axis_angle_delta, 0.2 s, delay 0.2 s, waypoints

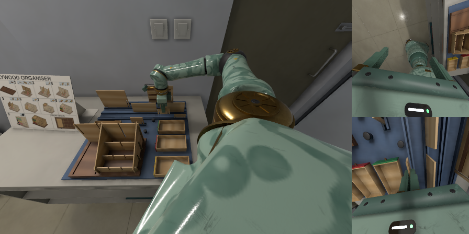R 408 -475 90, 1 0 -100, 53 -84 0, 3. L 402 218 361, 0 0 -100, 0 -100 0, 110. Base. Head -62 46. Camera 109 -71 543, 33 -61 -72, -88 -48 0

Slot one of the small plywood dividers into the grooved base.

right position: 0.8 6.0 6.8; rotation: 0.03 -0.02 1.00 16.5; gripper: 0.0
left position: 0.0 0.0 0.0; rotation: -0.40 -0.88 0.25 0.2
base: 0.0 0.0 0.0
head: 0.3 0.0
